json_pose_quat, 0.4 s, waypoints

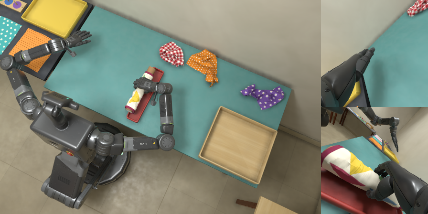R 463 -217 73, 0 30 -95, -1 95 30, 50, tips 16 12 124, 20 76 125, 4 76 126, -13 76 122, -28 72 109. L 540 236 133, 9 -1 -100, -98 17 -9, 29, tips 56 -104 75, 27 -143 97, 4 -153 102, -17 -145 97, -40 -123 85. Base. Camera -3 -558 1626, 26 11 -96, 42 -91 1
{"right": {"position": [0.463, -0.217, 0.073], "rotation": [0.000, 0.003, -0.988, -0.152], "gripper": 0.050, "thumb": [0.016, 0.012, 0.124], "index": [0.020, 0.076, 0.125], "middle": [0.004, 0.076, 0.126], "ring": [-0.013, 0.076, 0.122], "little": [-0.028, 0.072, 0.109]}, "left": {"position": [0.540, 0.236, 0.133], "rotation": [0.032, -0.642, 0.765, -0.032], "gripper": 0.029, "thumb": [0.056, -0.104, 0.075], "index": [0.027, -0.143, 0.097], "middle": [0.004, -0.153, 0.102], "ring": [-0.017, -0.145, 0.097], "little": [-0.040, -0.123, 0.085]}, "base": [0.000, 0.000, 0.000]}

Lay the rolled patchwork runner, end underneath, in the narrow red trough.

{"right": {"position": [0.462, -0.224, 0.069], "rotation": [-0.001, 0.004, -0.988, -0.155], "gripper": 0.035, "thumb": [0.016, 0.032, 0.122], "index": [0.020, 0.067, 0.124], "middle": [0.004, 0.070, 0.124], "ring": [-0.013, 0.073, 0.121]}, "left": {"position": [0.540, 0.237, 0.132], "rotation": [0.031, -0.642, 0.765, -0.032], "little": [-0.039, -0.122, 0.085]}}
